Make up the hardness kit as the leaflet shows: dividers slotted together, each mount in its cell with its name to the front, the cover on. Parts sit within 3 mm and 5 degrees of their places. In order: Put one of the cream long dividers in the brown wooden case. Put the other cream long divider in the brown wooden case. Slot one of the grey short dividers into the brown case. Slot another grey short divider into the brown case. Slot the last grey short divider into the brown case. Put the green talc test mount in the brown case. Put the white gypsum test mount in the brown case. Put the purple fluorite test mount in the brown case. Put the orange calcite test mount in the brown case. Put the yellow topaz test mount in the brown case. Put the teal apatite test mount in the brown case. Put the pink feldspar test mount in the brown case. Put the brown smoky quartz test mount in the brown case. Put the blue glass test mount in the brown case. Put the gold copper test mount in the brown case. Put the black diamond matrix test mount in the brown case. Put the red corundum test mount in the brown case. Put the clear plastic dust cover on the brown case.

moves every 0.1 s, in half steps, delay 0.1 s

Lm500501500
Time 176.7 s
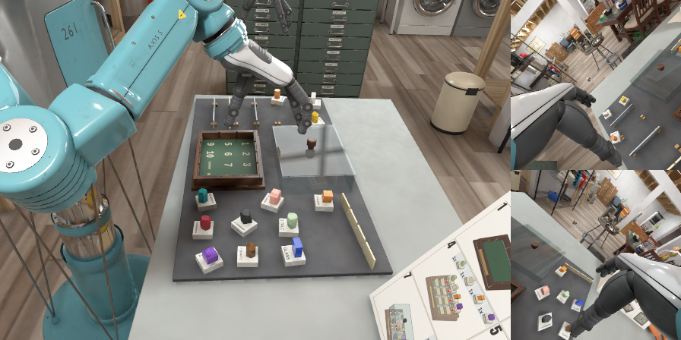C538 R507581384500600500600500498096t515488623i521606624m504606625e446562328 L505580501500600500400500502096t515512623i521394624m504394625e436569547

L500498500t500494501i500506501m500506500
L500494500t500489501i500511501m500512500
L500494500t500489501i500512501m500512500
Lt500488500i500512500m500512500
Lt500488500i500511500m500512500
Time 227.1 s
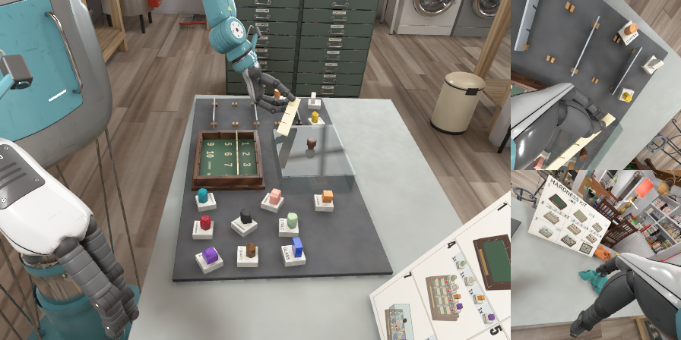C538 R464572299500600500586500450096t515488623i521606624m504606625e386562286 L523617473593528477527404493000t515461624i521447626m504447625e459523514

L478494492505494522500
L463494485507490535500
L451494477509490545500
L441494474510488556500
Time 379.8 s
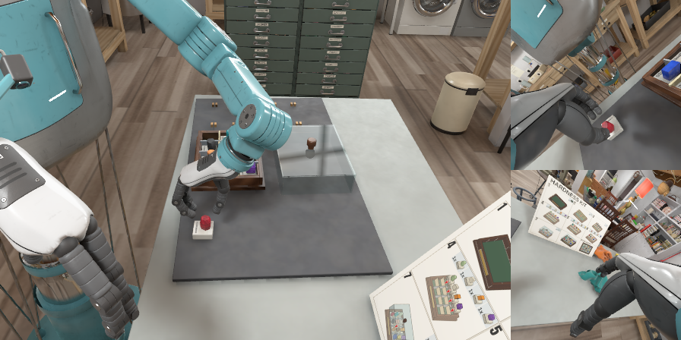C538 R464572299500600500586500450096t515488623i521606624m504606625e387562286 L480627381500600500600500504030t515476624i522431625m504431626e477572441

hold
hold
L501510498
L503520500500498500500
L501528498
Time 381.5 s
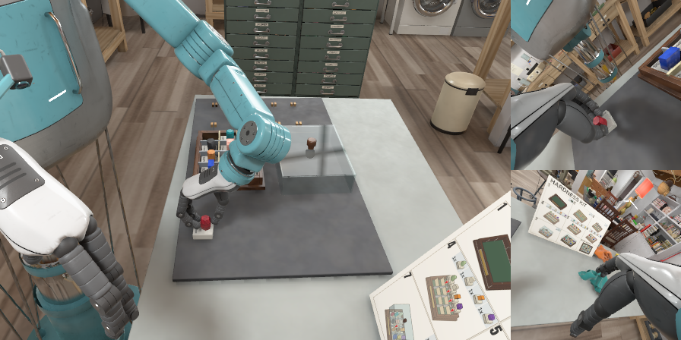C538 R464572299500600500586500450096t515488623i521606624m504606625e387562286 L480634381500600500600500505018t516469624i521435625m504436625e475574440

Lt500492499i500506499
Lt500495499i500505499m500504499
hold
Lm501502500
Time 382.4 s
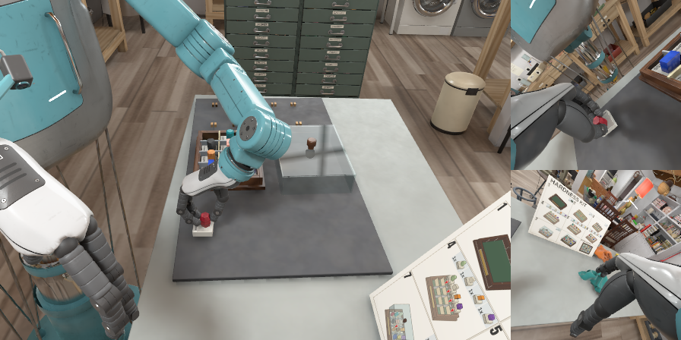C538 R464572299500600500586500450096t515488623i521606624m504606625e387562286 L480629381500600500600500505016t515468624i521437625m504437626e476573442

L500432531e522478545
L498454561t501493499m500503499e522476573
L496482591t501492498i499505499e509484597
L493498620500498503500t501491497m500504498e492488617
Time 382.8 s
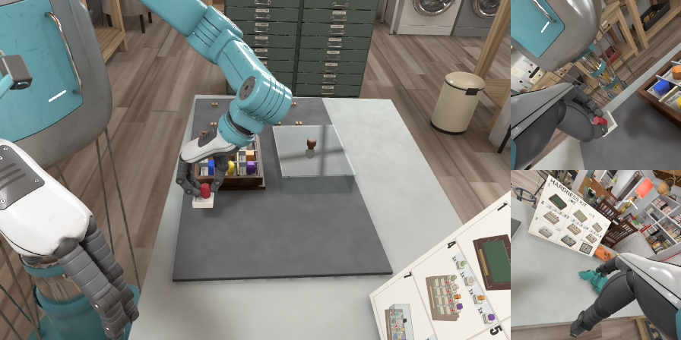C538 R464572299500600500586500450096t515488623i521606624m504606625e387563286 L479619393501600500600499505015t516467624i521437625m504437626e480569456

L492500635t501491497i499506498
L492500643i500507498m500505498
L492502643t501491498
L492500643
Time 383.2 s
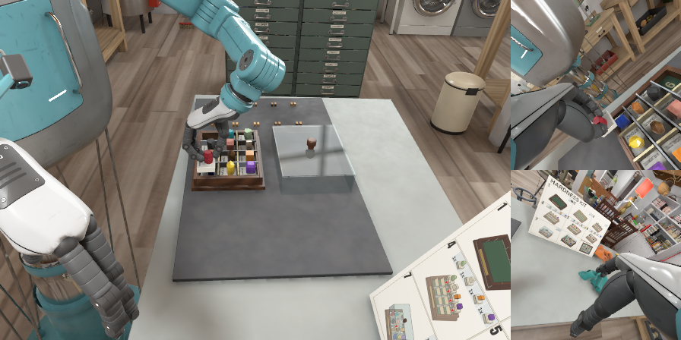C538 R464572299500600500586500450096t515488623i521606624m504606625e386562286 L477619422500600499600500506015t516467624i521437625m504438625e475562483

L493500641502498501500t500492498i499505499m500503499
L493500628t500493498i499504499
L493502607
L496500576501500498500
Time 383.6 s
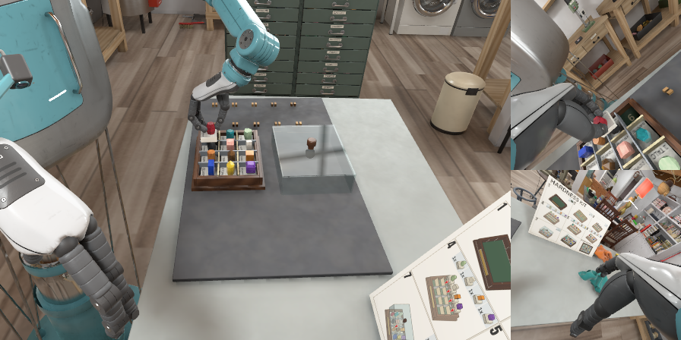C538 R464572299500600500586500450096t515488623i521606624m504606625e386562286 L476620449500600500600500507015t516468624i521437625m504438625e468547503

L498500546
L499500520
hold
hold
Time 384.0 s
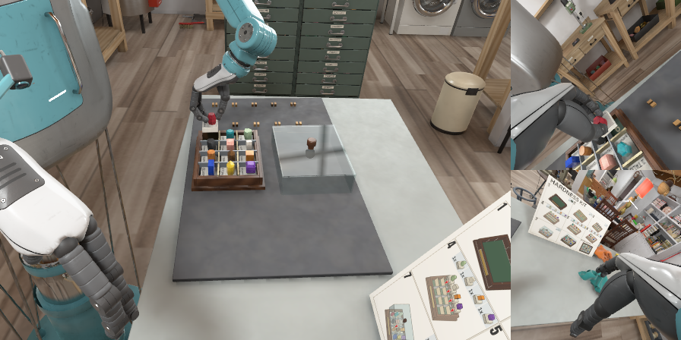C538 R464572299500600500586500450096t515488623i521606624m504606625e386562286 L476620455501600500600499507015t516468624i521437625m504438625e466542506

L500500500
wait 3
L500506500502502501500
L500510500502504501500
L500516500502506501500
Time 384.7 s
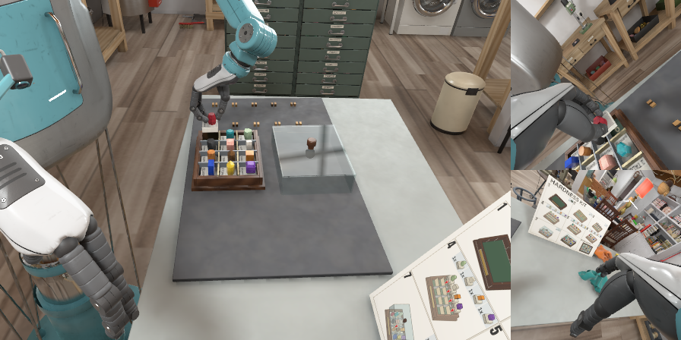C538 R464572299500600500586500450096t515488623i521606624m504606625e387562286 L475620455500600501600500506015t516468624i521437625m504438625e466542506

L500518500
L500520500
L500520500
L500522500
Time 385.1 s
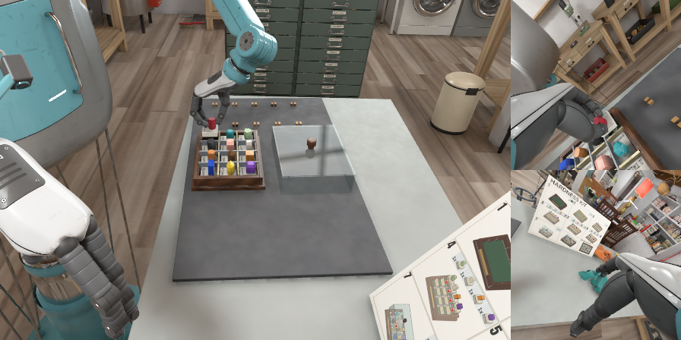C538 R464572299500600500586500450096t515488623i521606624m504606625e387562286 L475624455500600501600500504015t516468624i521437625m504438625e466545504

L500522500
L500520500
L500520500
L499516502
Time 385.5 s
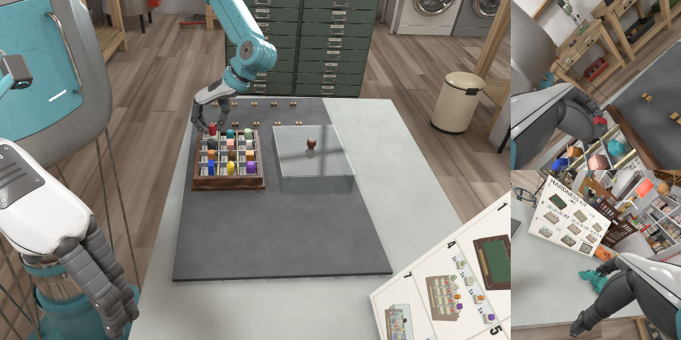C538 R464572299500600500586500450096t515488623i521606624m504606625e387562286 L476628455500600501600500504015t516468624i521437625m504438625e466548503

L499510502
L500506500
hold
hold
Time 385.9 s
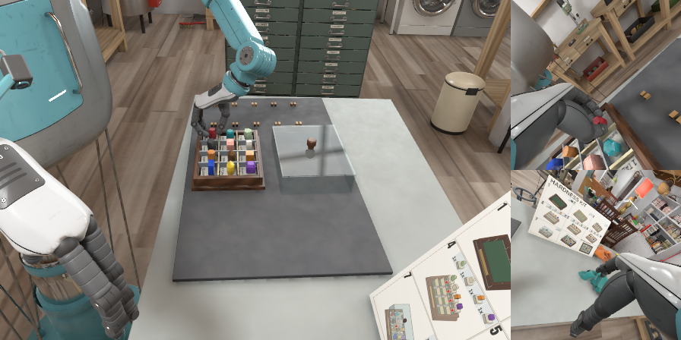C538 R464572299500600500586500450096t515488623i521606624m504606625e387562286 L475631455500600501600500504015t516467624i521437625m504438625e466550503

Lt499492498i500506498
L500502500t499493498i500505498
Lt499492498
Lt499491497i500506498
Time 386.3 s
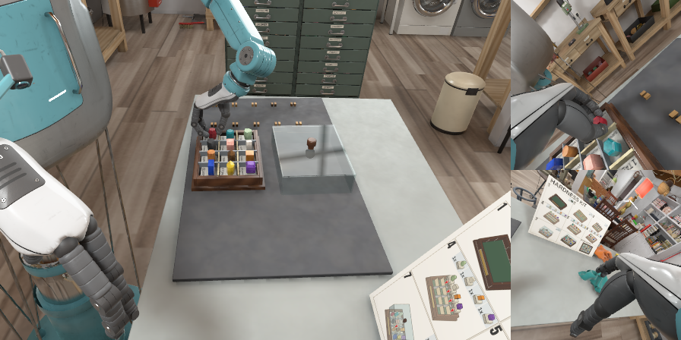C538 R464572299500600500586500450096t515488623i521606624m504606625e387562286 L475631455500600501600500504015t516467624i521437625m504438625e466550503

Lm500504499
hold
Lt499493498i499505499m500503499
Lt500497500i500502500m500501500
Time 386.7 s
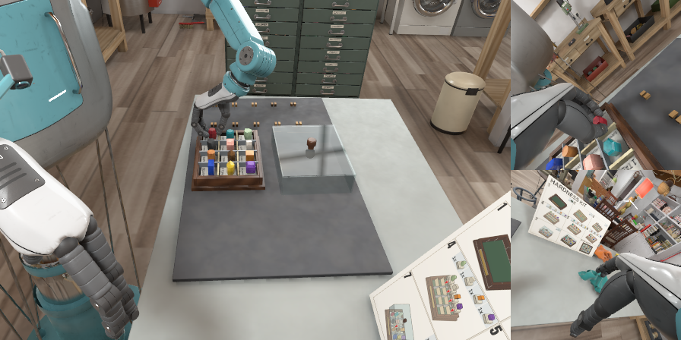C538 R464572299500600500586500450096t515488623i521606624m504606625e387562286 L475631455500600501600500504015t516467624i522437625m504438625e466550503

Lt500501500i500499500m500499500
Lt500501500m500499500
Lt500502500i500498500m500498500
Lt500503500i500498500m500498500
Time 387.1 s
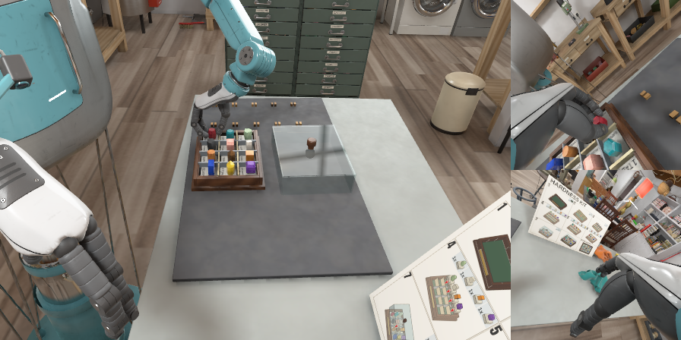C538 R464572299500600500586500450096t515488623i521606624m504606625e387562286 L475631455500600501600500504017t516468624i522436625m503436626e466550503

Lt500505500i500496499m500496499
Lt500505500
Lt500505500i500499500
Lt499502500
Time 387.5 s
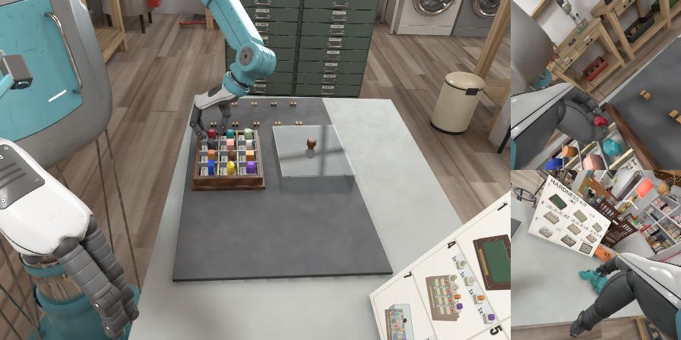C538 R464572299500600500586500450096t515488623i521606624m504606625e387562286 L475631455500600501600500504024t516472624i522432624m503433625e466550503

L500498500t499504501i500498501m501497501
L500478500t499505500i500496500m501496500
L501452498t500504500
L514438496500492500500m500498500
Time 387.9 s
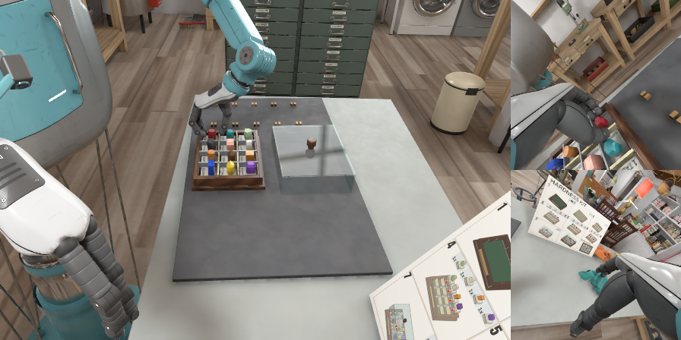C538 R464572299500600500586500450096t515488623i521606624m504606625e387562286 L475628455500600501600500504033t515477624i522430625m504429625e466547504

L532440490499484502500
L564462481499466502500
L594486473500450500500
L616498465500438500500
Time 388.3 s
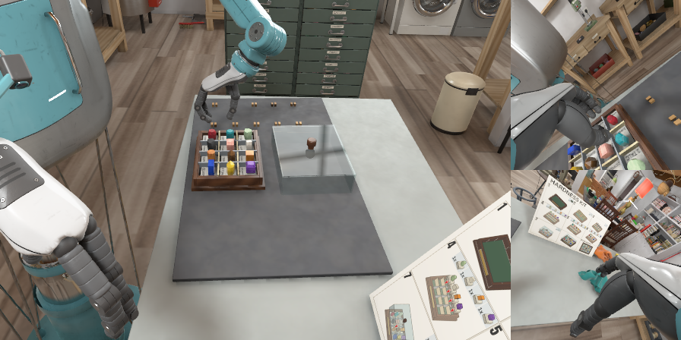C538 R464572299500600500586500450096t515488623i521606624m504606625e387562286 L485618452499600501598500521035t515478624i522428625m504428625e469546502

L630500461500432500500
L634500459498428499500
L634502459500428497500
L627502461500432497500
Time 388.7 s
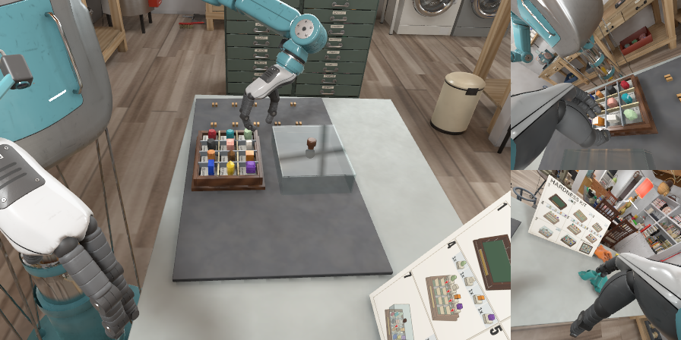C538 R464572299500600500586500450096t515488623i521606624m504606625e387562286 L512618445498600500576501565035t515478624i522428625m504428625e476555489

L615500467500440497500
L587500475503456497500
L555502484503470497500
L528502492
